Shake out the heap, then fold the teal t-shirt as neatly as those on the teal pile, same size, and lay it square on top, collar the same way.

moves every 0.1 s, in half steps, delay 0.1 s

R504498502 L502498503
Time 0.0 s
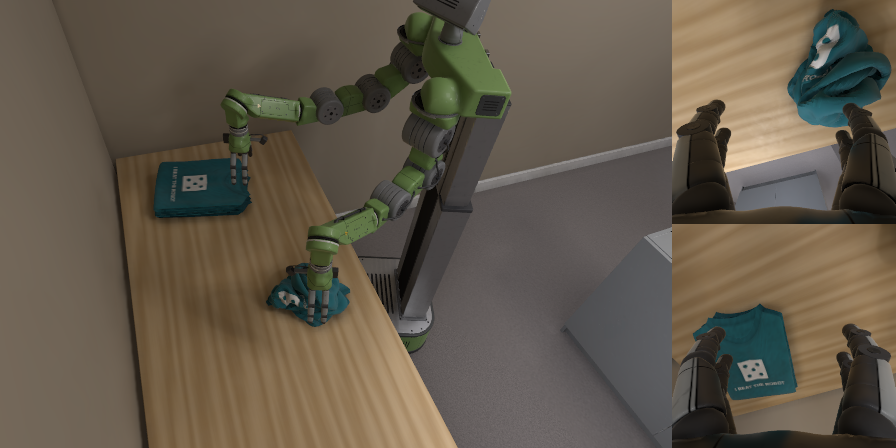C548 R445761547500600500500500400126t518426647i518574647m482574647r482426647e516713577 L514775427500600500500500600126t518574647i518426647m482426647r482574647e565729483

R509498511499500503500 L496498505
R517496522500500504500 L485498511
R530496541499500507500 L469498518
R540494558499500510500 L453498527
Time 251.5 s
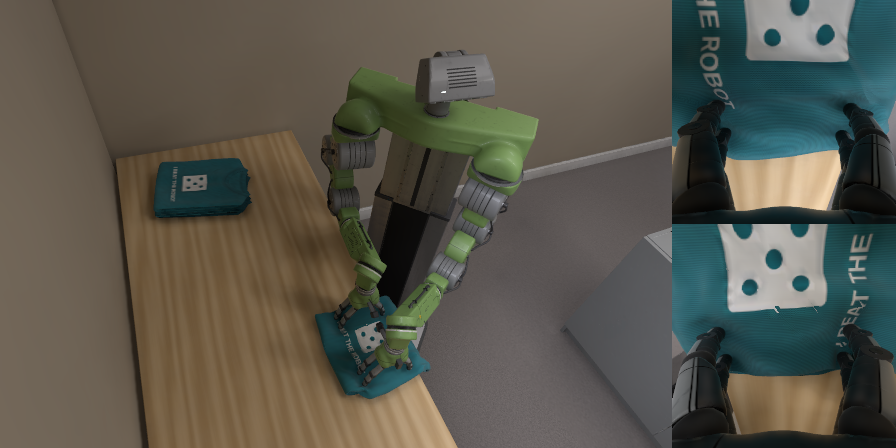C548 R551819440501600499407500463126t518426647i518574646m482574647r482426647e534764515 L568819394499600500593501537126t518574646i518426647m482426647r482574647e613774454

hold
R501494502 L504496502t500500501r500501500
R501484502i500500501 L504484502
R500472504e501494497 L504470502
R500460504e502496495 L502458503498500501500i500501500m500501500e498486497
R502450503498502508500m500501500r500499500e502496495 L501450502495500507500i500499500m500499500r500499500e504490502
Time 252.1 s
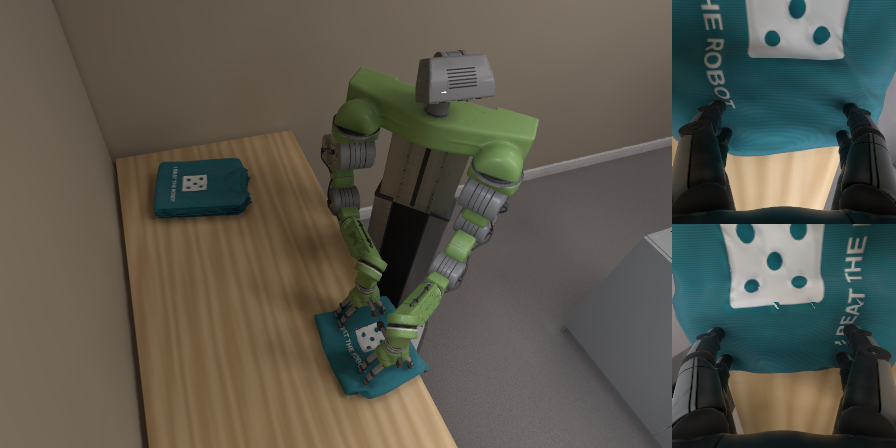C548 R550816440500600499407500463126t518426647i518575647m482573647r482427647e534763515 L568816394500600500593500537126t518574647i518427647m482427647r482575647e613772454

R503446505495502516500e499496494 L503446501494500515500e511494507
R503446505491500521500e498492497 L505446497493500520500
R501452506491500521500e499492498 L505452497491500521500
R499464507492500518500e498492497 L505464497492500518500
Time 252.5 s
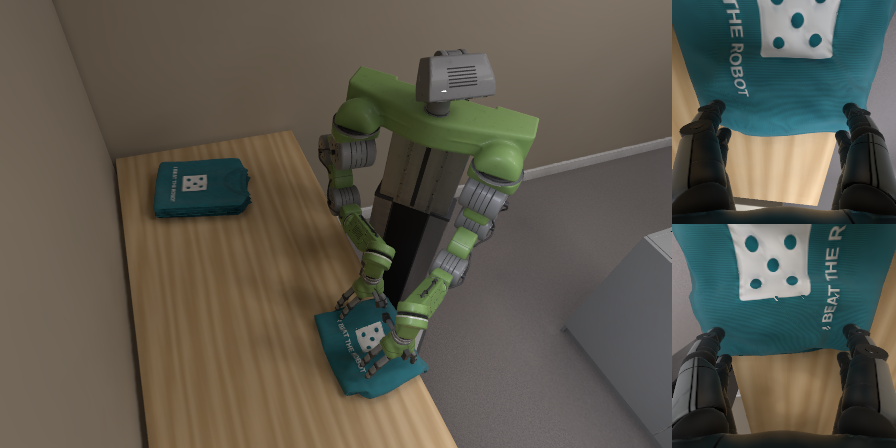C548 R550805440491599495407490464126t518426647i518574647m482574647r482425647e533762514 L569805393490599496593510536126t518574647i518426647m482426647r482574647e615771455

R500474504496500514500e500496496 L503474498496500514500
R500486504498500508500 L502486499
L501494502499500503500
hold
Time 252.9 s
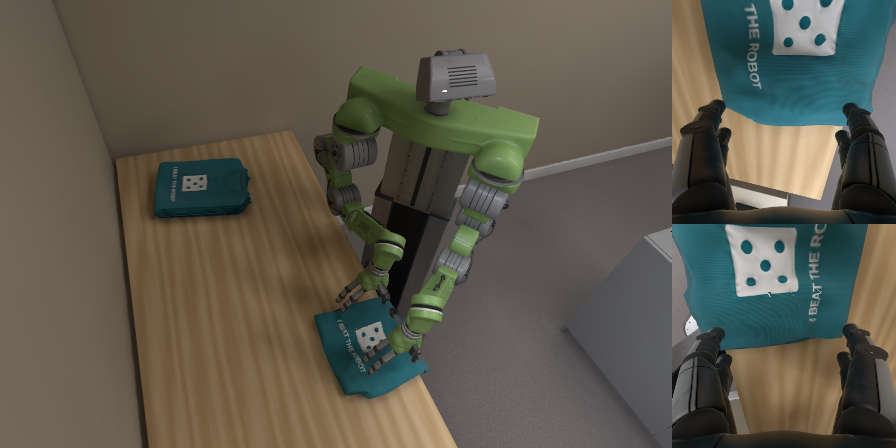C548 R550799441481598491409479465126t518426647i518574647m482574647r482425647e533761514 L569800393481598492591521536126t518574647i518426647m482426647r482574647e617771457

hold
hold
hold
R501502502
hold
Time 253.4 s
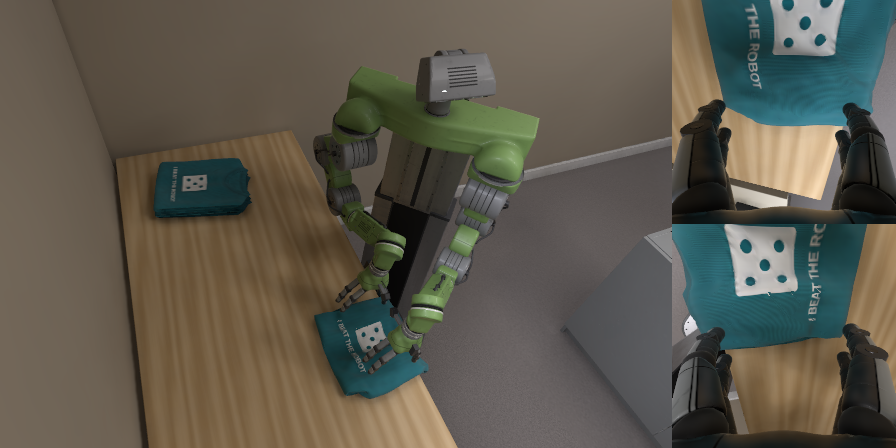C548 R550800441481598492409479465126t518426647i518574647m482574647r482425647e533761514 L569800393480598492591521536126t518574647i518426647m482426647r482574647e617771457

hold
hold
R500500504 B499502499
B496506494
B492513487
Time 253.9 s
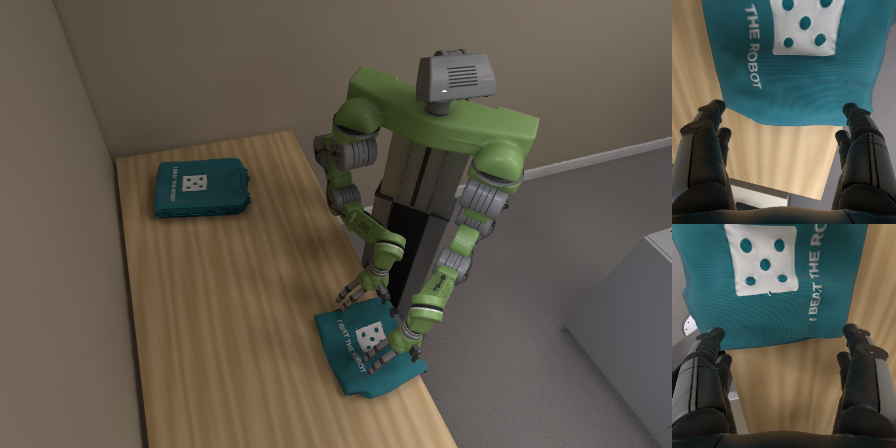C548 R550800441481598492409479465126t518426647i518574647m482574647r482425647e533761514 L569800393480598492591521536126t518574647i518426647m482426647r482574647e617771457

B488521479
B484529473
B479535467
R506498499 B476541461
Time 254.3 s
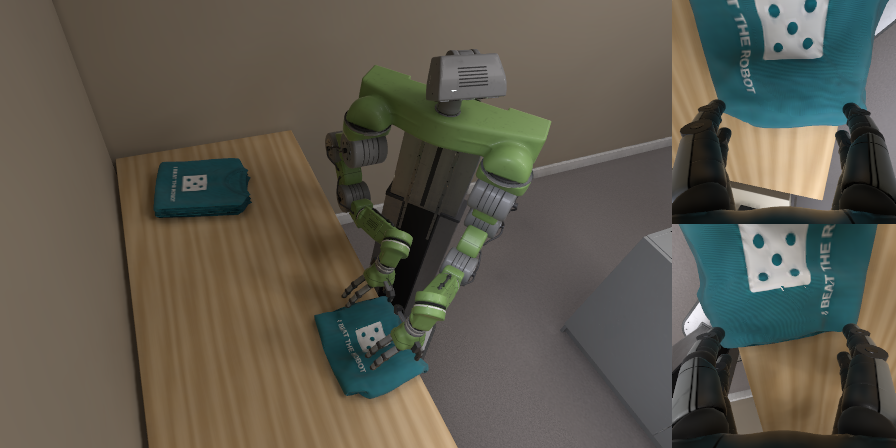C548 R556800445481598493407479471126t518426647i518574647m482574647r482425647e543761518 L572800395480598493593521530126t518574647i518426647m482426647r482574647e624771457

L503500501 B473547455
B471553450
L502500499 B469557446
B467560442
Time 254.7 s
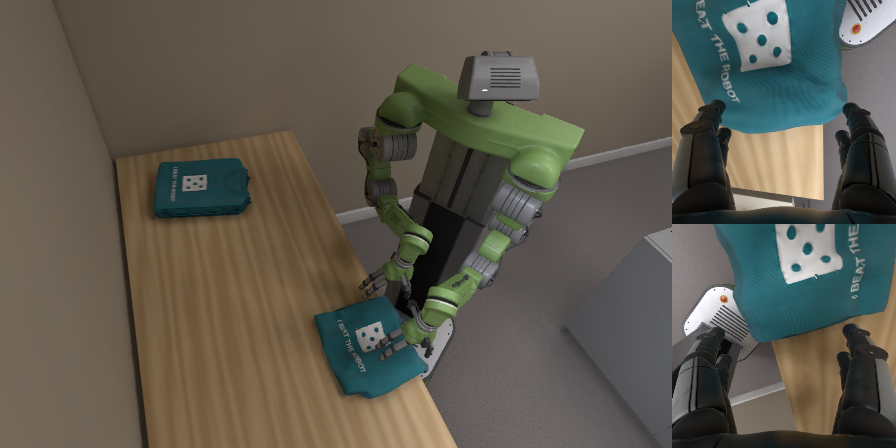C548 R571800452480598495404479483126t518426647i518574647m482574647r482425647e566761525 L580800400479598496596521517126t518574647i518426647m482426647r482574647e639771455

B465562440
B465564438
B465566438
B464566438
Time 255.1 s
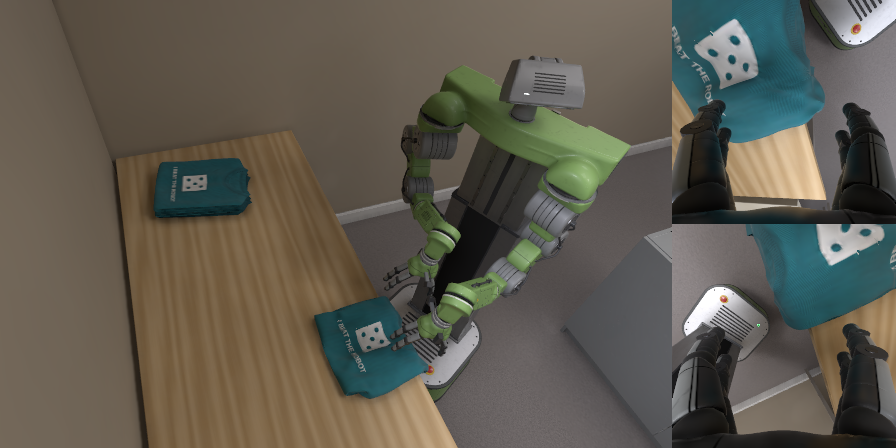C548 R592800457479598499402479500126t518426647i518574647m482574647r482425647e598761531 L591799405479598500598521500126t518574647i518426647m482426647r482574647e658771448

B464565439
B466562440
B468559443
B469556446
